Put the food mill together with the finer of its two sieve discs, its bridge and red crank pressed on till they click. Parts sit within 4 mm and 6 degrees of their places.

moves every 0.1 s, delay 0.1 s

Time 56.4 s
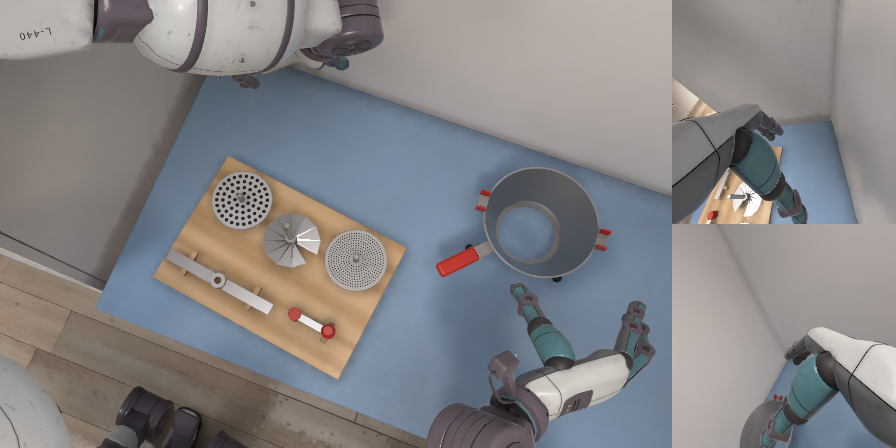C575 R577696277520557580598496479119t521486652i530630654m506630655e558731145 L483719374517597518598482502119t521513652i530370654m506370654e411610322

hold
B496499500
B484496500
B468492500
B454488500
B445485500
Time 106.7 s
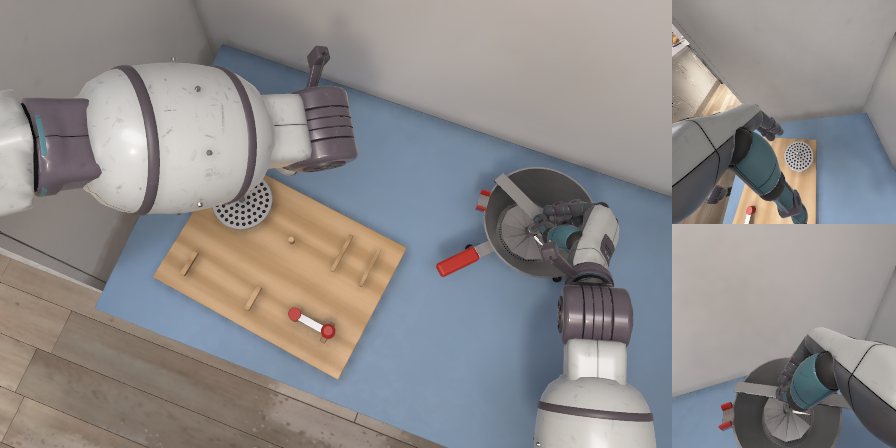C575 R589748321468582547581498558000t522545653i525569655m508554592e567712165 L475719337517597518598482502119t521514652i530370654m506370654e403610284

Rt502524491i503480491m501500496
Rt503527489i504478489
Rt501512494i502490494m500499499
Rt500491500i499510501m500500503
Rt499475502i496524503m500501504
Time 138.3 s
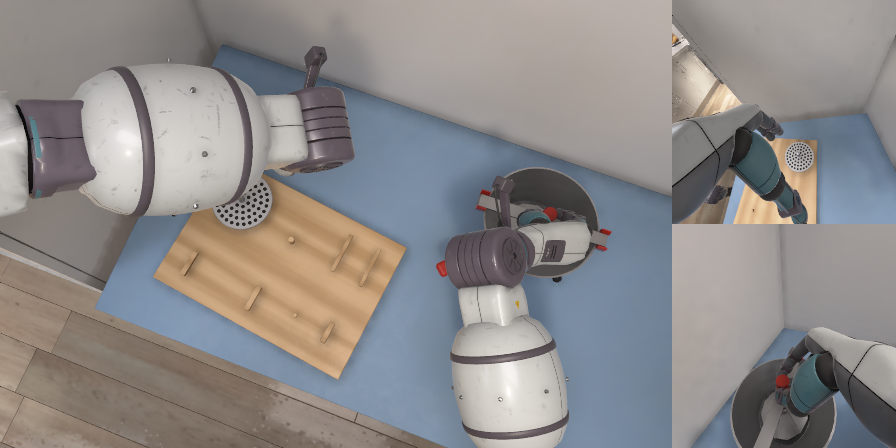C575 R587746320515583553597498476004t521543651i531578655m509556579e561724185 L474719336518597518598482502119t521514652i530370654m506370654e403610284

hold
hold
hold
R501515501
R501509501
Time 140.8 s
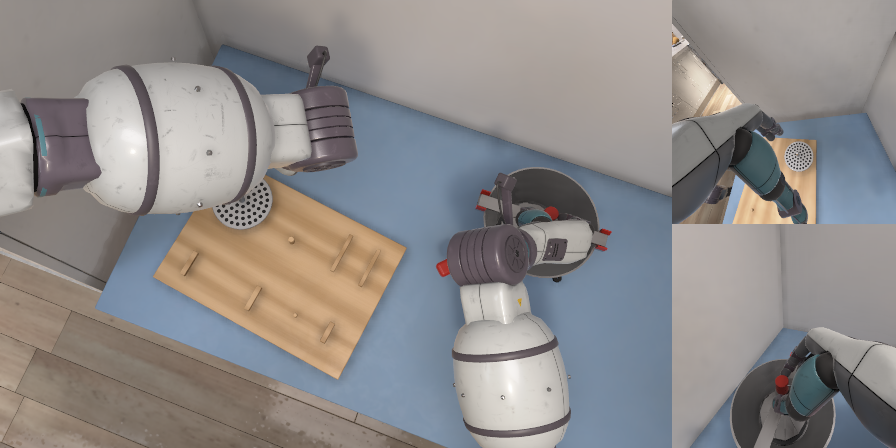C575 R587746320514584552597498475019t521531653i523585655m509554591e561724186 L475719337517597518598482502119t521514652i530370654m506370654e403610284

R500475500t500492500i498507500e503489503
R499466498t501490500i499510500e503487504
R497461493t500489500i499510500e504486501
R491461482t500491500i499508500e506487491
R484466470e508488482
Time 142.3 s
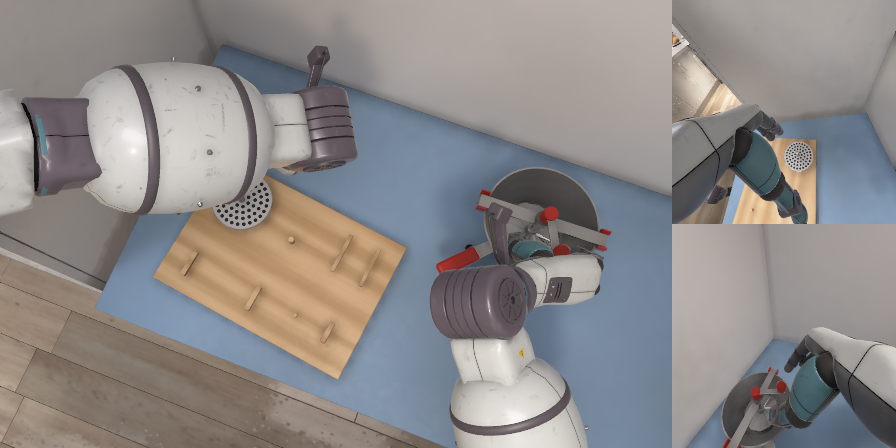C575 R577717301515584552597499475042t521515653i521600655m509554593e566713174 L475719337517597518598482502119t521514652i530370654m506370654e403610284

hold
hold
hold
hold
hold
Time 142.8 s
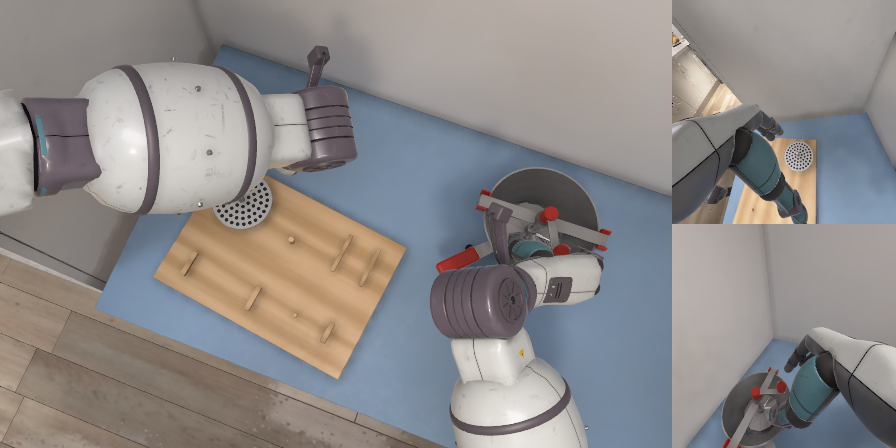C575 R577717301514584552597499475042t521515653i521600655m509554593e566713175 L475719337517597518598482502119t521514652i530370654m506370654e403610284

done
